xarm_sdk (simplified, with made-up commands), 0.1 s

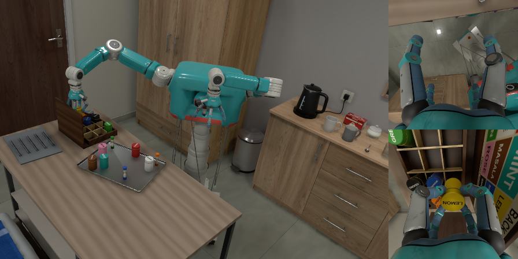R 269 -698 153, 0 1 -100, 12 -99 -1, 38, tips 0 -26 123, 25 0 123, 0 25 123, -26 0 123. L 417 31 308, 0 0 -100, 0 -100 0, 126, tips 0 73 123, 73 0 123, 0 -73 123, -73 0 123. Base. Camera 1819 7 1071, -86 -3 -51, -10 99 12
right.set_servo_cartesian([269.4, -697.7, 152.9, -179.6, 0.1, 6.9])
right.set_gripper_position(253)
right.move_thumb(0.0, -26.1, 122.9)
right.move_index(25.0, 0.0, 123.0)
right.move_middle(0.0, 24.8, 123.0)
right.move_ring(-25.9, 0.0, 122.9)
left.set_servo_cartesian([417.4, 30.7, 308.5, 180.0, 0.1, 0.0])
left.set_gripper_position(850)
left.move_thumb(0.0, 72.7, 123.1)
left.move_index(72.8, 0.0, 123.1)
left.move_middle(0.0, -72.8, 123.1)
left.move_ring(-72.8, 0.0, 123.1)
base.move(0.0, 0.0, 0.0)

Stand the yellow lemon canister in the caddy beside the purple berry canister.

right.set_servo_cartesian([269.0, -699.1, 141.6, -179.7, 0.1, 7.0])
right.set_gripper_position(153)
right.move_thumb(0.0, -13.7, 117.7)
right.move_index(5.0, 0.0, 114.3)
right.move_middle(0.0, 4.7, 114.3)
right.move_ring(-6.0, 0.0, 114.4)
left.set_servo_cartesian([417.5, 30.8, 308.5, 180.0, 0.1, 0.0])
base.move(0.3, 0.0, 0.0)
